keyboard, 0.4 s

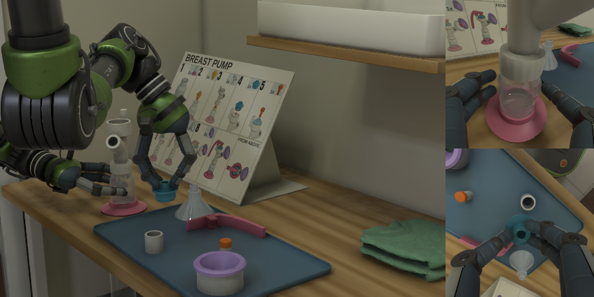R -109 402 1242, 0 100 -1, -98 0 20, 15, tips 0 -16 145, 12 15 147, -12 17 147. L -221 482 1453, 95 28 9, 9 1 -100, 59, tips 0 37 144, 12 -39 147, -12 -39 146. Base. Camera 1334, -1 27 96, 100 2 0

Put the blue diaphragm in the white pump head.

R> a38 r60 w80 q14 x15 L> a1 r1 s1 k1 q19 j1 z3 index 0 1 0
